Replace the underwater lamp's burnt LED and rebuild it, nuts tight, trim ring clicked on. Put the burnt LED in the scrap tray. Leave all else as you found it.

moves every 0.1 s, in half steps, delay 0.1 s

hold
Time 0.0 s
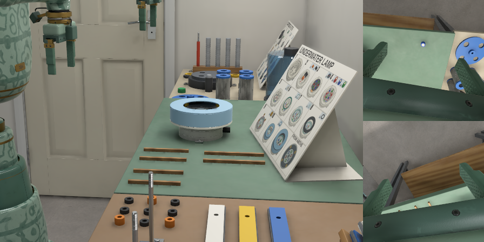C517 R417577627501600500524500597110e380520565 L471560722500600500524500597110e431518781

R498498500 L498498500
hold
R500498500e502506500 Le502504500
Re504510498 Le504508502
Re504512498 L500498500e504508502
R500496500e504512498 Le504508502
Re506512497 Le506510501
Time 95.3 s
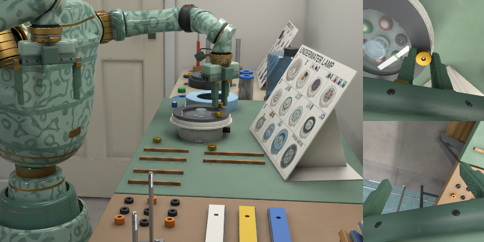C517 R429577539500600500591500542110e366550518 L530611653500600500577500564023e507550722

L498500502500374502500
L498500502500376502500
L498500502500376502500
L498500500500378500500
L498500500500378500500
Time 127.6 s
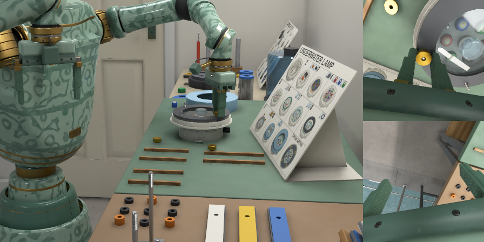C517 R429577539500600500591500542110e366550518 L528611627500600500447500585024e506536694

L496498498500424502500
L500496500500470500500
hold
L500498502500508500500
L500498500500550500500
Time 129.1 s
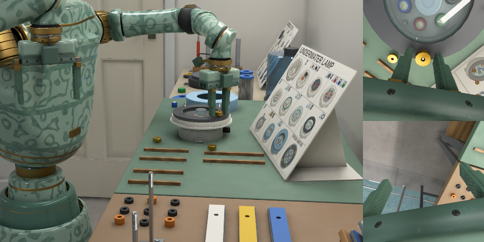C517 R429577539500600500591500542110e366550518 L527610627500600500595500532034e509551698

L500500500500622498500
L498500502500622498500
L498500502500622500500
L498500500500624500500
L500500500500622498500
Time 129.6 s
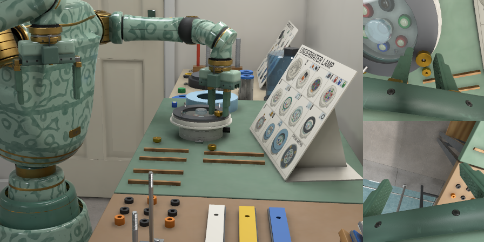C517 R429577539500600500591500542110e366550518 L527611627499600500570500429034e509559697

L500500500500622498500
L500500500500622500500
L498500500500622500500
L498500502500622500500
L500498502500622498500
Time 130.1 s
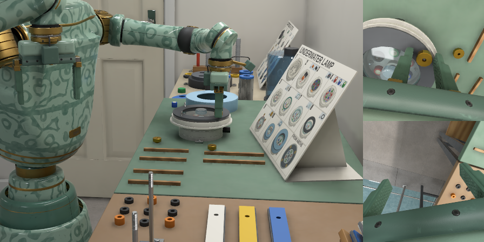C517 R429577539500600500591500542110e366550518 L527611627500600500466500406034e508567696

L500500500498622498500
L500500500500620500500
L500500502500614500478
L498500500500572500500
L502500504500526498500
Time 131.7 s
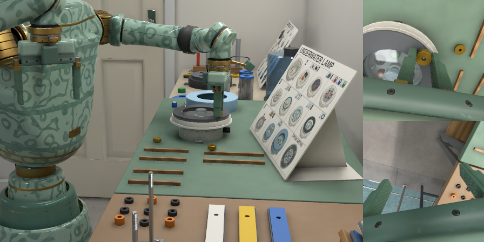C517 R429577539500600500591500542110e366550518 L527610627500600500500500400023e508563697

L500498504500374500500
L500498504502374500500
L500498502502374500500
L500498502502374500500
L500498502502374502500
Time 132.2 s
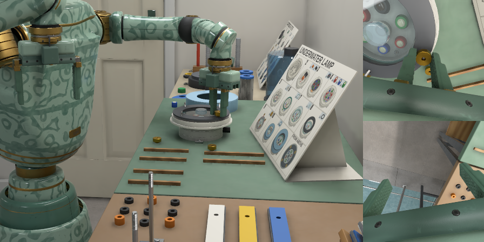C517 R429577539500600500591500542110e366550518 L527611627500600500590500456023e509554697

L500498502500374502500
L498498502500376502500
L498498502500376502500
L498498502500374502500
L498498502500376502500
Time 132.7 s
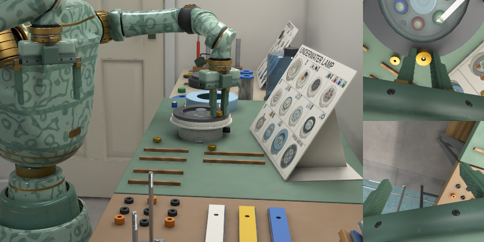C517 R429577539500600500591500542110e366550518 L527611627500600500584500554023e508548697

L496498500500378502500
L496498500500378502500
L496498500500378502500
L496498500500376502500
L496498498500378502500
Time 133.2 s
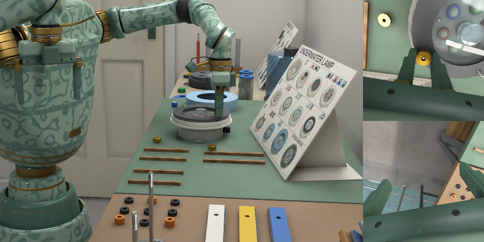C517 R429577539500600500591500542110e366550518 L527611627501600500477500597023e506537695

L496498498500384502510
L496498498500428502500
L498498500500472500500
hold
L500498500500508500500
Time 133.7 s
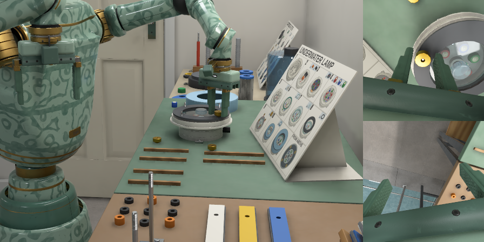C517 R429577539500600500591500542110e365550518 L527611627500600500421500562033e504533693

L500498500500550500500
L498498500500596500500e508522513
L500500502500618498500
L500500502498622498500
L500500502500624500500
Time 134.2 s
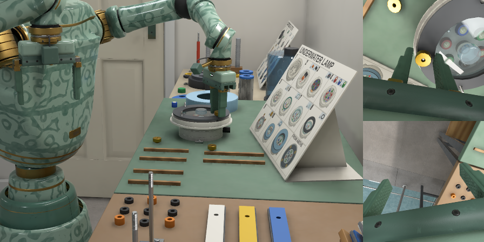C517 R429577539500600500591500542110e366550518 L527610627500600500478500598033e507539695

L500500502500624500500
L500500500500622500500
L500500502500620498500
L498500502500622498500e504526502
L498500502500622500500
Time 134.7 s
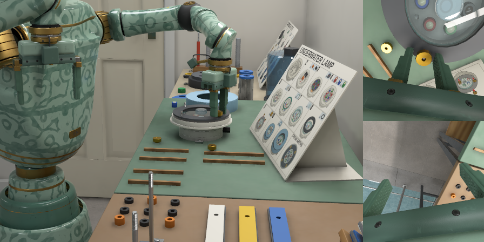C517 R429577539500600500591500542110e366550518 L527610627500600500571500570033e508547697

L500500500500622500500
L500500500500622500500
L500500500500622498500
L498500500500622498500
L498500502500624500500
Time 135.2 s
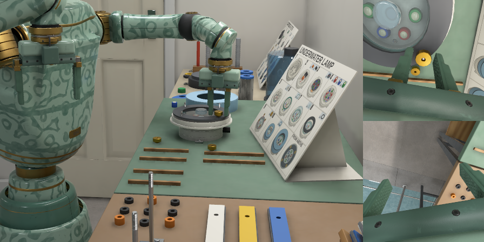C517 R429577539500600500591500542110e366550518 L527610627500600500590500456033e509557697

L500500500500624500500
L500500500498622500500
L500498502500620498500
L500498502500620498500
L498500500500622500500
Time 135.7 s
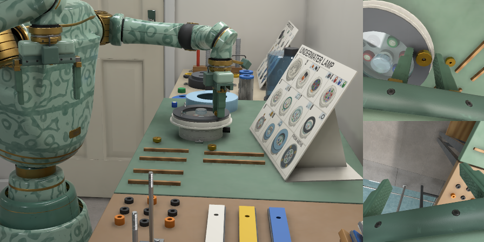C517 R429577539500600500591500542110e366550518 L527610627500600500499500400033e508565697

L498500500500622500500
L500500500500624500500
L500500500500622500500
L500500502498622500500
L498500502498622498500
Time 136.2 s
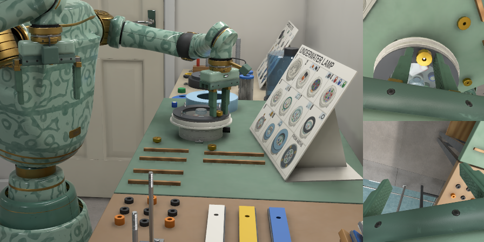C517 R429577539500600500591500542110e366550518 L527610627500600500410500457033e507573694

L498500500500614498479
L500500500500572500500
L500500500500528500500
hold
L500500500500490500500
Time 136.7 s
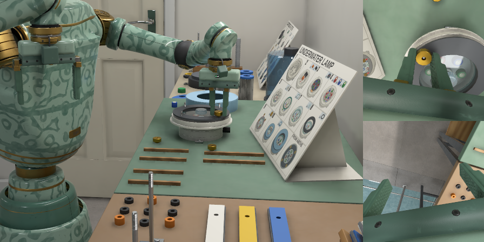C517 R429577539500600500591500542110e366550518 L527610627500600500403500523024e506577693

L500500500500448500500
L500498500500404500500
L500498500500382500500e507472509
L500498500500378500500
L500498500500376500500
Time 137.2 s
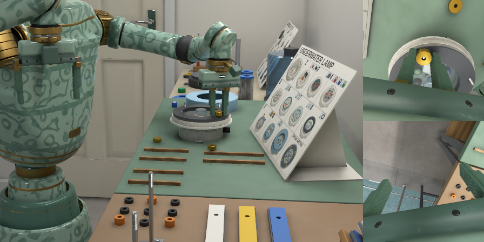C517 R429577539500600500591500542110e366550518 L527610627500600500410500456024e507571695

L502498500500376502500
L502498500500378502500
L502498502500376500500
L502498502500376500500
L502498502502378500500
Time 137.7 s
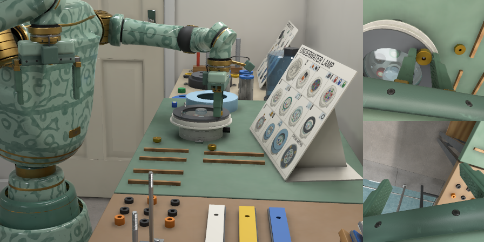C517 R429577539500600500591500542110e365550518 L527610627500600500501500400024e508563697

L502498502502376500500
L502498502500376500500
L502498504502378500500
L500498504502378502500
L500498504500378502500
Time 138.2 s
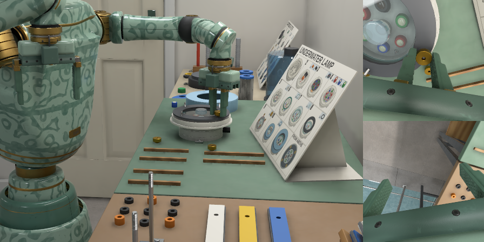C517 R429577539500600500591500542110e366550518 L527610626500600500590500457024e509554697

L498498504500376502500
L498498504502378502500
L498498504502378502500
L496498502500378502500
L496498502500376502500
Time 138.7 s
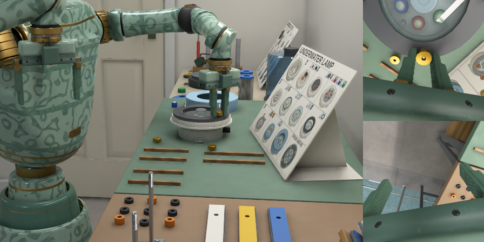C517 R429577539500600500591500542110e366550518 L527610626501600500577499563024e508546697

L494496503500378502500
L494494503500376502500
L494494501500378502500
L494492499500378502500
L494492499500378502500
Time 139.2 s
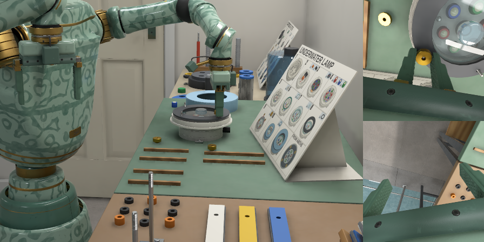C517 R430577539500600500591500542110e366550518 L528610627501600500476500597024e506537694

L494492499498386502500
L496494498498428500500
L496496498500472500500
hold
hold
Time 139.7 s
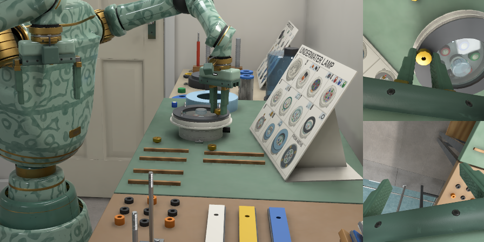C517 R429577539500600500591500542110e366550518 L528609627501600500421500562024e504532693

L496490496
L494480501498508500500
L483468514498534500500
L470464536500564500500
L455474569500588500500
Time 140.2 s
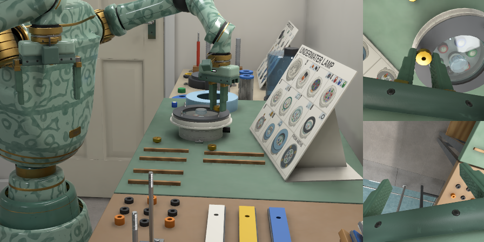C517 R429577538500600500591500542110e365550518 L525605629501600500432501573024e504530698

L440490595500604502500e500504611
L430498609500610502500e493510619
L426498611502610500500e487522618
L428498609502610500500e479530617
L429504607502610502500
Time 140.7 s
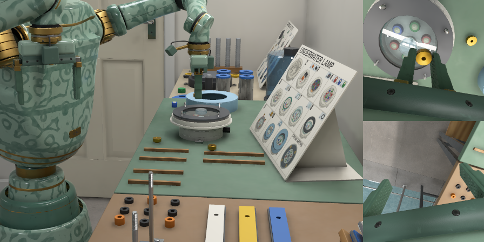C517 R429577539500600500591500542110e366550518 L509602654501600499518501598024e502534729

L437516598502612500500
L447534582504612500500
L464566556504612500500
L479592532502612500500
L490596515502598500500
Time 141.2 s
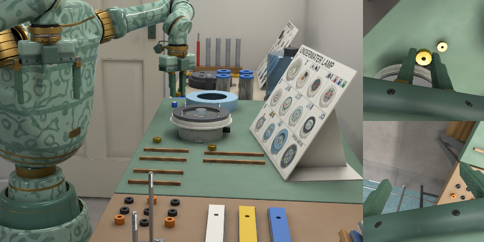C517 R429577539500600500591500542110e366550518 L496613674500600500593500537024e497549747

L495584507500576500500
L498560502500544500500
L500536502500516498500
L500516500
hold
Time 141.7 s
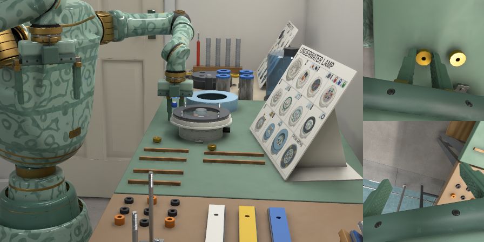C517 R429577539500600500591500542110e366550518 L495629676500600500600500490024e497558747

hold
L498506500500500502514
hold
hold
hold
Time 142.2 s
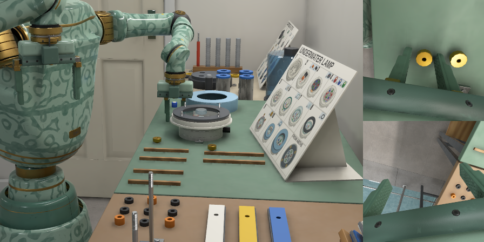C517 R429577539500600500591500542110e366550518 L495630676500600500600500490038e497558747

L500500500
L500484500
L500464500500498500506
L498436498
L499416492
L502404478
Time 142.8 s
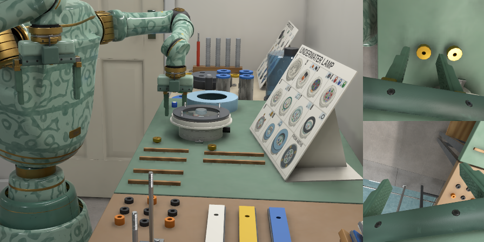C517 R429577539500600500591500542110e366550518 L495620676500600500600500491044e497552747

L501404458500500500500e516438460
L504434427e530446430
L507468401e541464397
L507494386e541484385
L506508391e532494390
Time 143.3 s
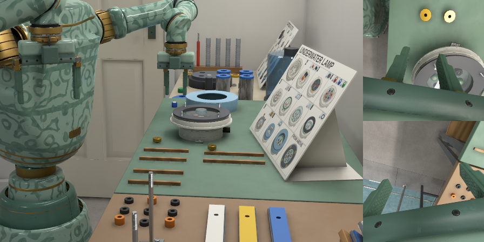C517 R429577539500600500591500542110e366550518 L497604658500600501600500491044e504541727

L505526419498500500500
L503542451
L502542480
L499532494
L500516500
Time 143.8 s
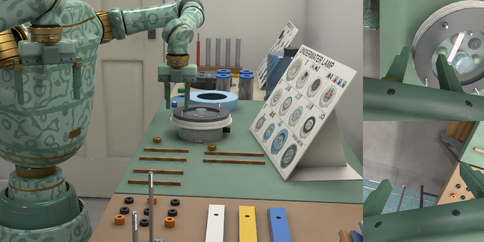C517 R429577539500600500591500542110e366550518 L498612643500600500600500491044e508545714

hold
hold
hold
L498502500500500500472
hold
hold
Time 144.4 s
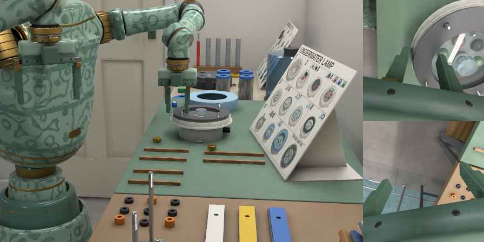C517 R429577539500600500591500542110e366550518 L498613643500600500600500491028e508546714

hold
L498496502
L498484502
L500474500
L500470500
L492466487
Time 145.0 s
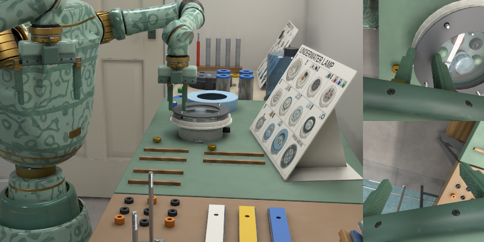C517 R429577539500600500591500542110e366550518 L498610643500600500600500491028e507543715

L480460464
L464464432
L447480403
L439494388
L436500382
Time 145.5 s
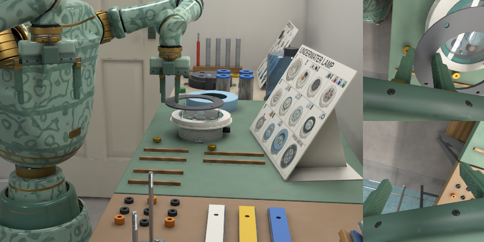C517 R429577539500600500591500542110e366550518 L489603627500600501600500491028e506536693

L434500381
L434502383
L444528398
L459572426
L477600458
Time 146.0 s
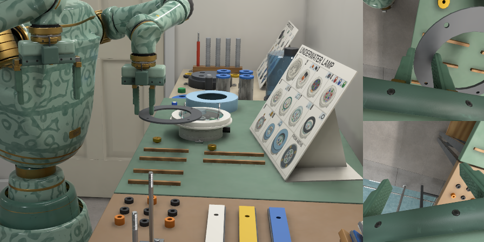C517 R429577539500600500591500542110e366550518 L473607598500600501600500491028e496541664

L490600483
L497580494498500500500
L500554500
L502530502
hold
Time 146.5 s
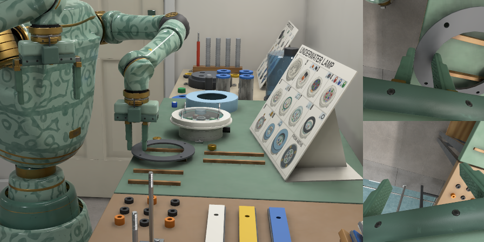C517 R429577539500600500591500542110e366550518 L471627594500600500600500491028e495553660

hold
hold
L500504502500500500514
hold
hold
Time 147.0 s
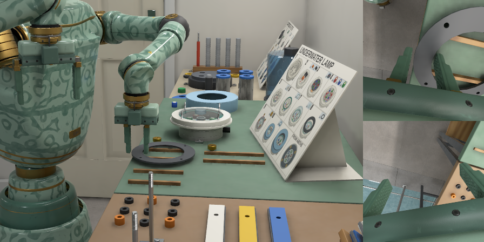C517 R429577539500600500591500542110e366550518 L471628594500600500600500491042e495553660

hold
hold
L498488500
L498472500500500500508
L502440502
L507414507
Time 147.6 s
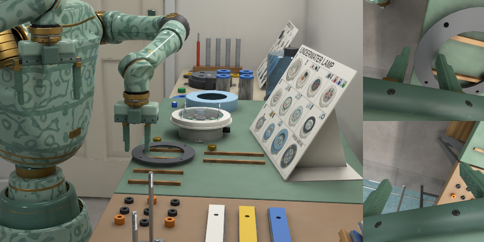C517 R429577539500600500591500542110e366550518 L471624594500600500600500491050e495549661

L519400522
L533404539
L555438562
L573474580
L581494590
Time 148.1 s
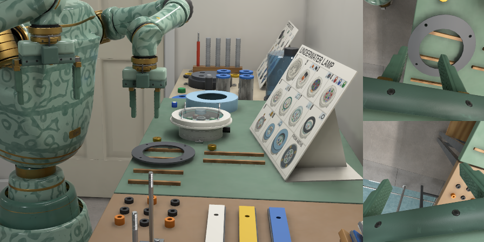C517 R429577539500600500591500542110e366550518 L480604604500600500600500491050e501538677

L583500591
L583500591
L583502591500500500500
L583504591
L581508590
